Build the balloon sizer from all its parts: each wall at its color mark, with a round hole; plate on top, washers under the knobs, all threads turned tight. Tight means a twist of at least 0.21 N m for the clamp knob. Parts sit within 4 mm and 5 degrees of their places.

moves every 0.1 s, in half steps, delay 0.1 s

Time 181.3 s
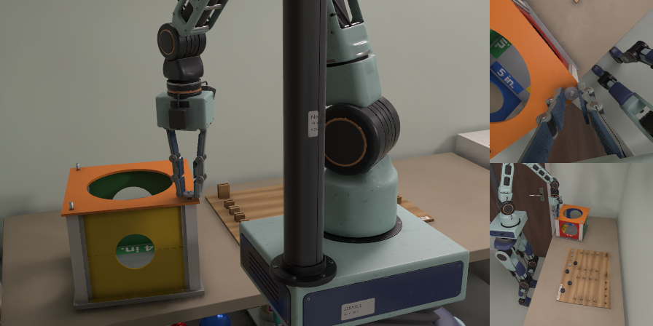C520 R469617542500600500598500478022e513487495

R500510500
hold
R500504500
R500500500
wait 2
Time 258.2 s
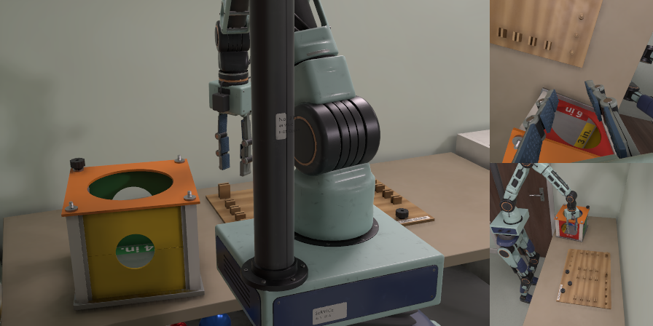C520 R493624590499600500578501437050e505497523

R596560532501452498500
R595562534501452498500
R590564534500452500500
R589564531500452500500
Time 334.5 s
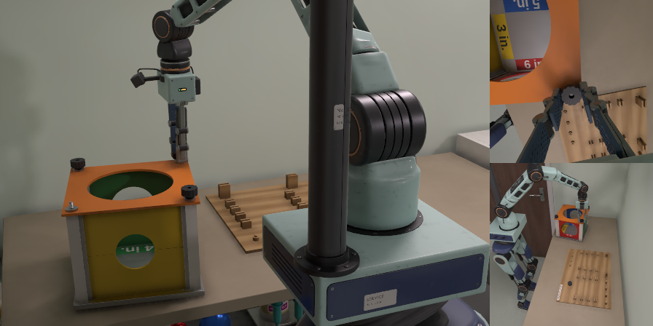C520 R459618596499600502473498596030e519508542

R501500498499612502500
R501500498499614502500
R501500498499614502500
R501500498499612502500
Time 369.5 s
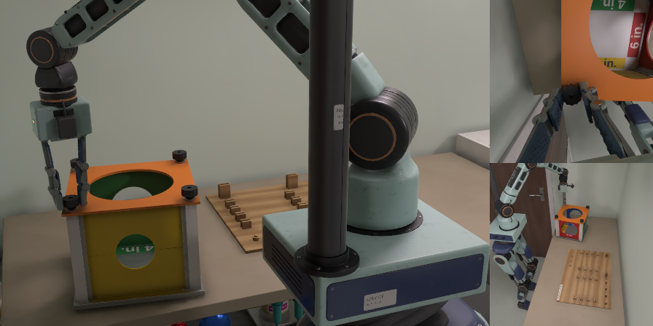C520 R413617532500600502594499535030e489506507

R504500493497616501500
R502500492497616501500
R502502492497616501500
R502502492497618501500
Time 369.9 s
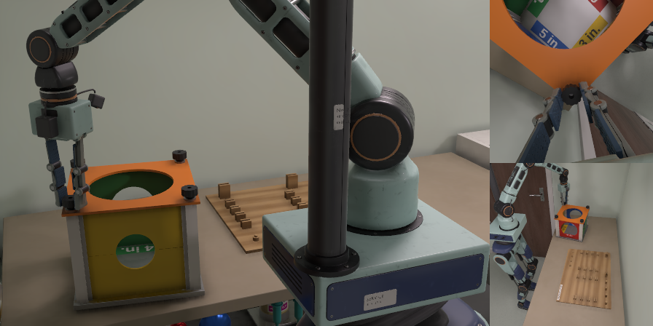C520 R414617532500600501587500450030e486506501

R502502492496618500500
R501502494496616498500
R499502493496616498500
R499502493496608498500
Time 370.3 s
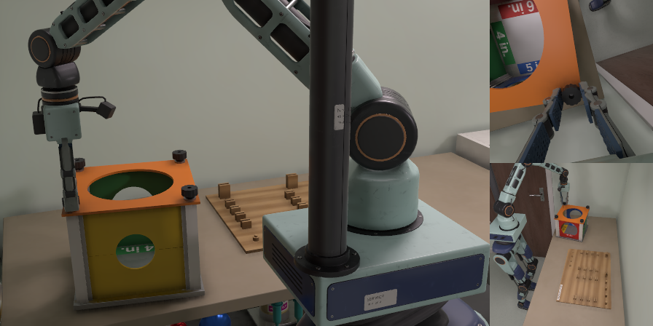C520 R414617532500600500516500401030e484507495

R499502493497566501500
R501502494497522501500
hold
hold
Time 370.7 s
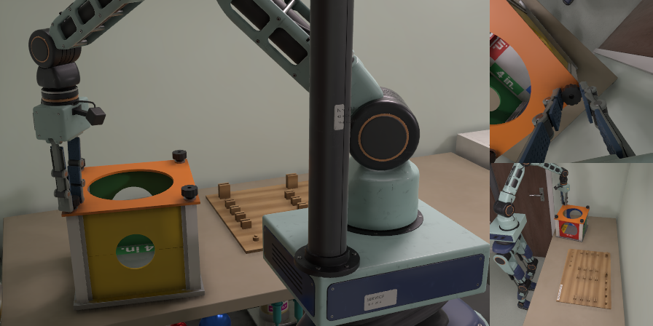C520 R414617532499600501475500403030e483508491

R501502494498450499510
R501500494498400499500
R499500497500382500500
R499500502502380501500
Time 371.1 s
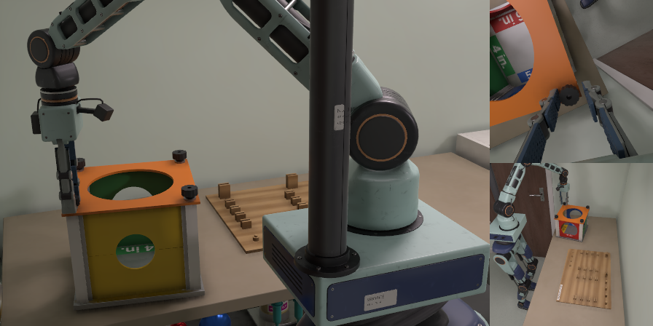C520 R414617531500600500521500402040e484507494

R500500500503380499500
R500498500503382499500
R500498500500382500500
R502500501500382500500
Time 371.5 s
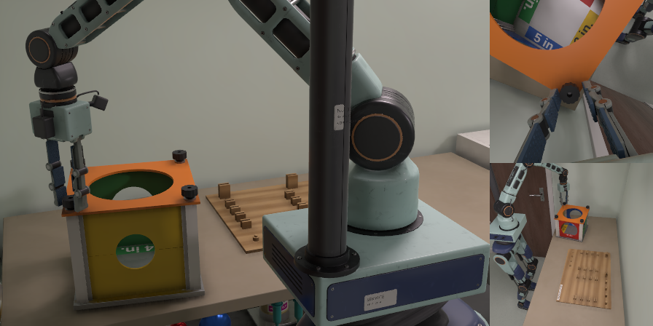C520 R414617531500600501590500456040e486506500

R502500501503382499500
R500500500503382499500
R498498499502382501500
R499500502502382501500
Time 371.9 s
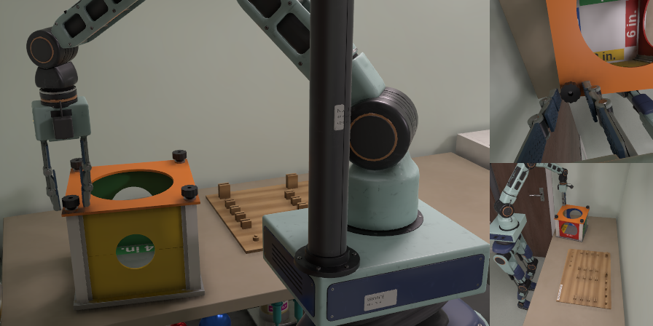C520 R414617531500600502591499542040e488506506

R501500503503382499500
R500500500503382499500
R500500500503382499500
R500500500503382499500
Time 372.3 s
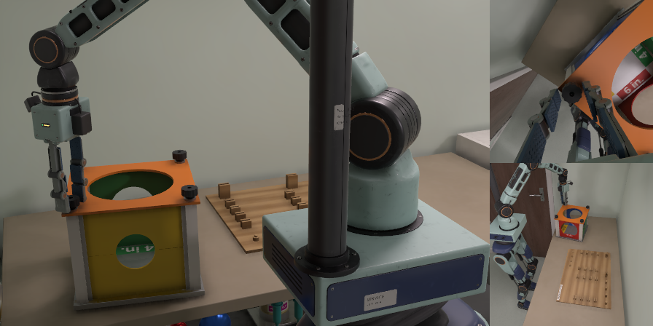C520 R414617531499600502524498597040e491506512

R500500500501384498500
R499500502501382498500
R499500502503382499500
R500500500502384501500
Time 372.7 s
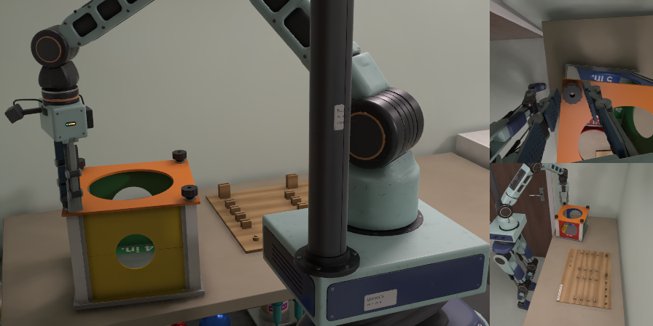C520 R414617531498600501439498580040e493507519

R500500500503382499500
R502500501503382499500
R500500500501382498500
R500500500501398498460
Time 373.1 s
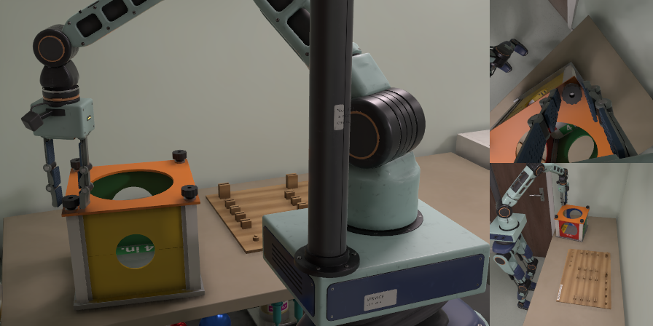C520 R414617531498600500400498503040e496510526

R499500502500480500500
R500500500499566502500
R501500498499606502500
R501500498497612501500
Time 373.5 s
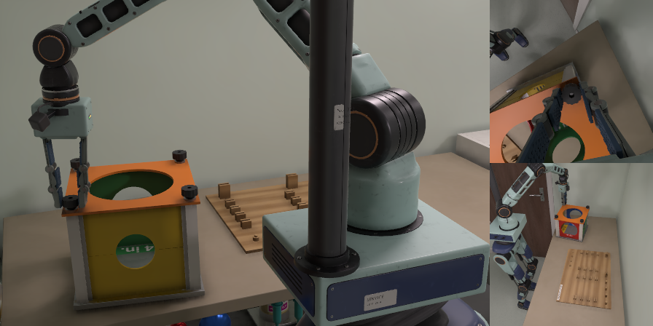C520 R413617531498600500400498506031e496511528

R501500498497612501500
R501500498497614501500
R501500498497614501500
R501500498497614501500
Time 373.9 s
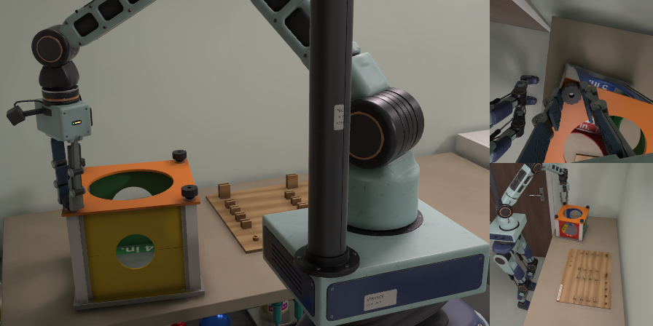C520 R413617531498600501439498579031e494508521

R501500498498612499500
R502500496496612498500
R502502496496612500500
R502502496497610501500
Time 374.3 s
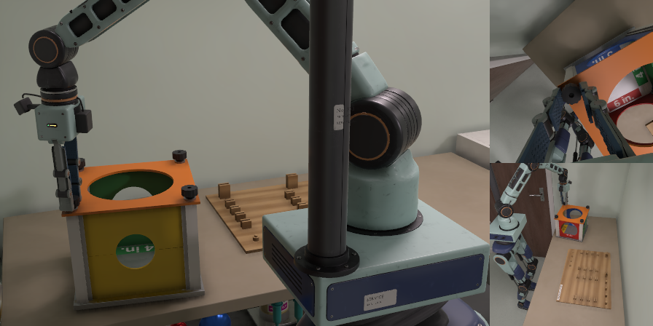C520 R413617531499600502519498598031e491506514

R502502496497598501500
R502502496497582501500
R502502496496574500500
R502502496496574500500
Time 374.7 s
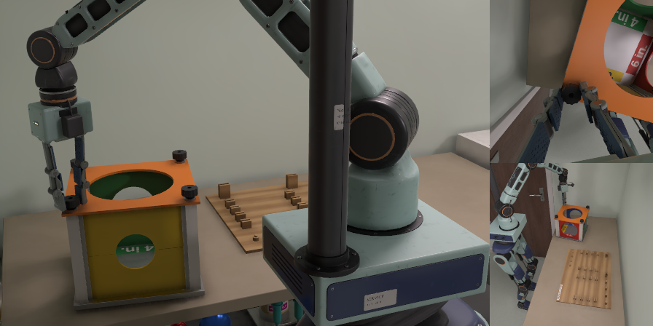C520 R413617532500600503578499563031e489506508

R503502495497574501500
R503502495497574501500
R503502495497572501500
R503502495497572501500
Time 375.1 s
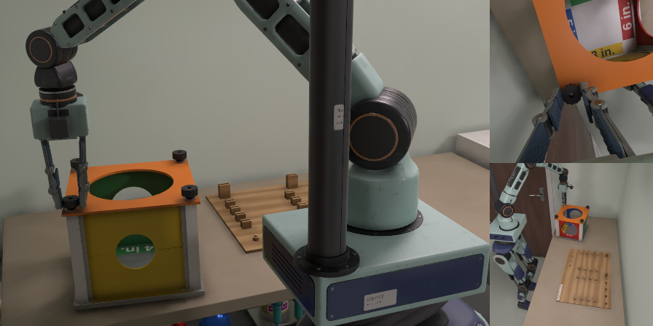C520 R413617532500600501599500511031e488506505

R503502495497574501500
R503502495497574501500
R503502495497574501500
R501502494498570499500
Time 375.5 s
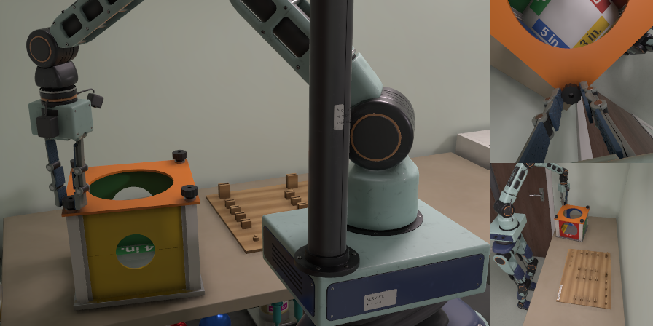C520 R413617532500600501590500457031e486506501

R500500500500500500500
hold
hold
hold
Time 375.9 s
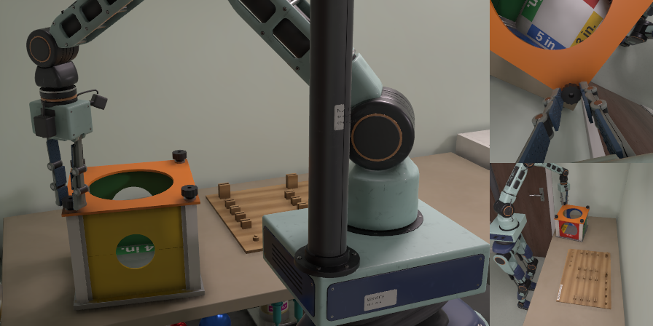C520 R413617532500600501587500451031e486507501

hold
R500500500500502500500
R500500500500526500500
R500500500500548500500
R500500500500538500500
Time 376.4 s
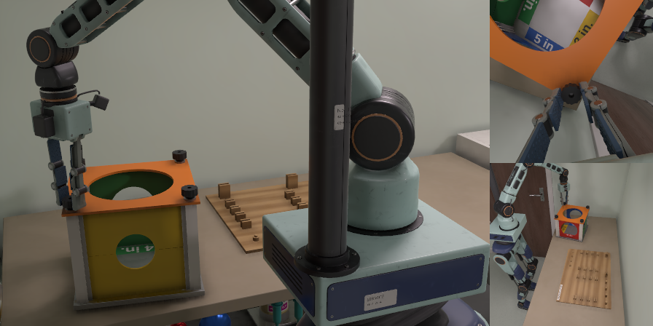C520 R413617532500600501580500440031e486507500

hold
hold
R500500500500516500500
R500500500500526500500
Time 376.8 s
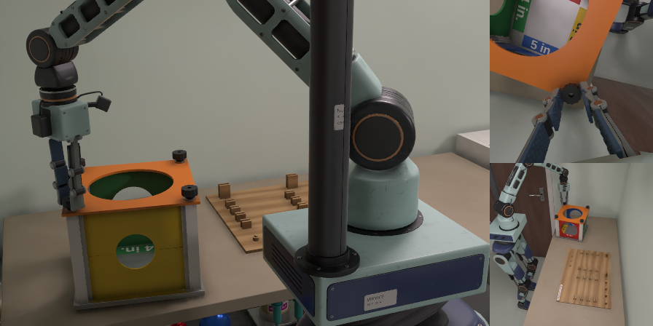C520 R413617532500600501572500431031e485507499

R500500500500520500500
hold
hold
R500500500500526500500
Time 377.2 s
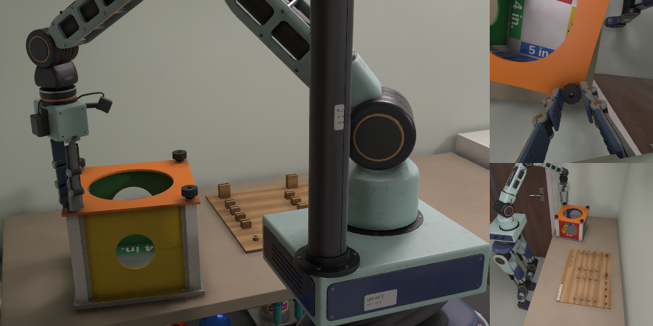C520 R413617532500600501564500423031e485507498

R500500500500550500500
R501500498499558502500
R500500500499556502500
R500500500500536500500
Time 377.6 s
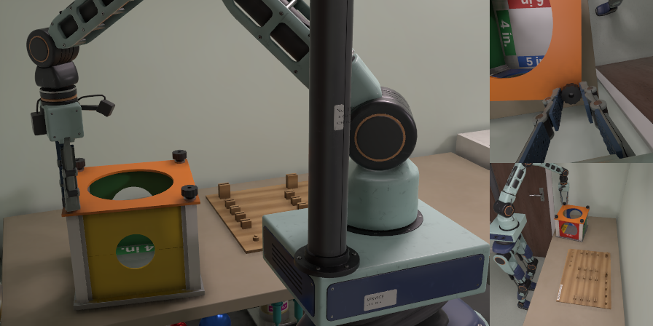C520 R413617532500600501536501407030e484507496

hold
hold
R503500499500504500514
hold
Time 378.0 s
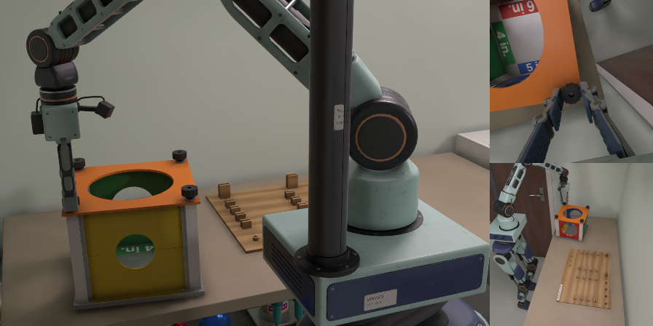C520 R413617532500600501527501404030e484507495

hold
hold
hold
hold
R500478500500500500540
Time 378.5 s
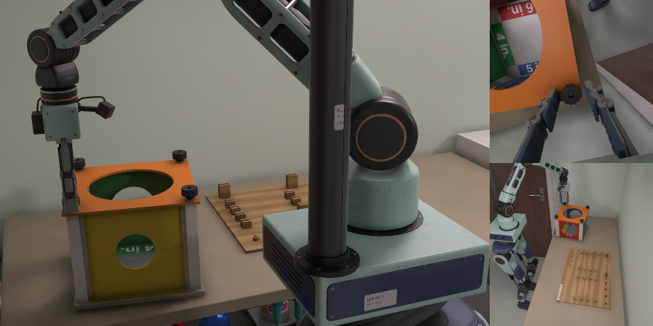C520 R414617532500600501525501403044e484507495

R501454498500500500540
R505442485500500500540
R510442467500500500534
R520446443
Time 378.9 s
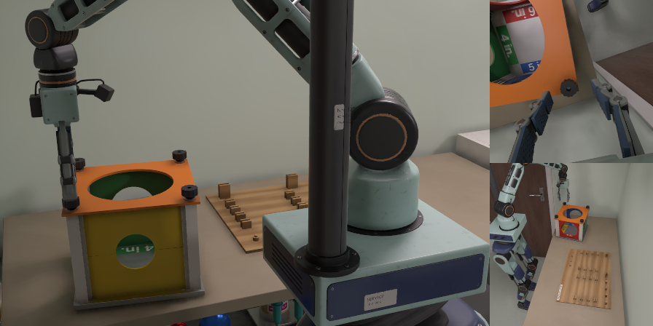C520 R414607529500600501525501403075e487504494

R525450428
R525458428
R521468441
R513478460
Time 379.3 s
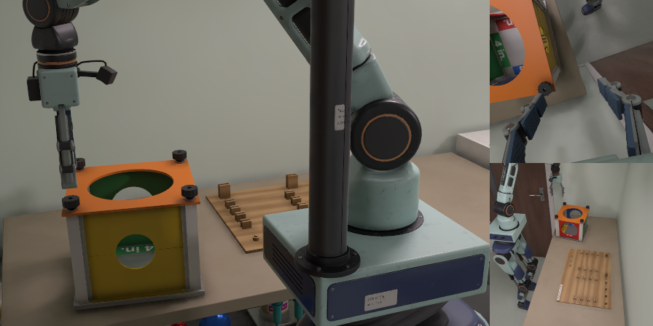C520 R419597515499600501525501403090e496497487

R508486475
R504494488
R502498496
hold
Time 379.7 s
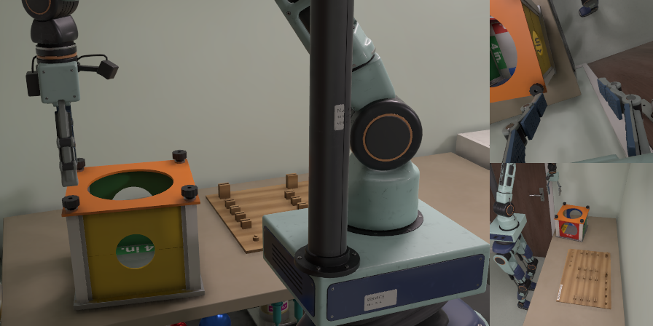C520 R421594510500600501525501403090e500494485

hold
hold
hold
hold
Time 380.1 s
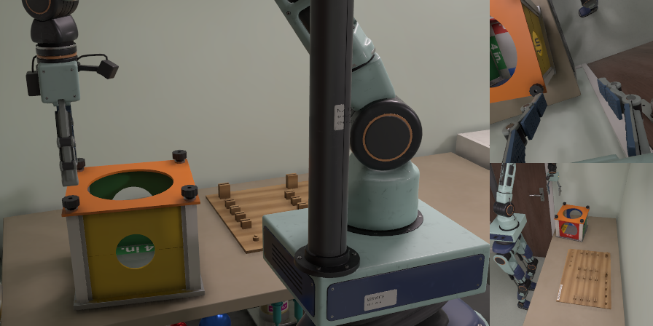C520 R421594510500600501525501403090e500494485

hold
hold
hold
hold
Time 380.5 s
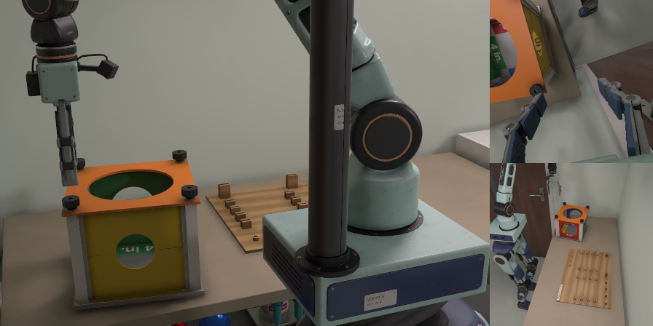C520 R421594510500600501525501403090e500494485

done
